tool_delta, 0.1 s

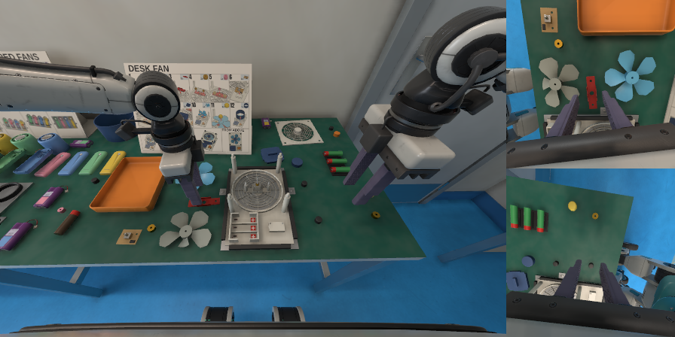R 223 305 213, -1 100 0, 2 0 -100, 40. L -152 380 260, -1 100 -1, -16 1 99, 51. Base. Head 0 48. Camera 443, 0 74 67, 100 0 0

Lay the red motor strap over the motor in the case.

R553524500499501500500 L493502516499500505500 B500500500
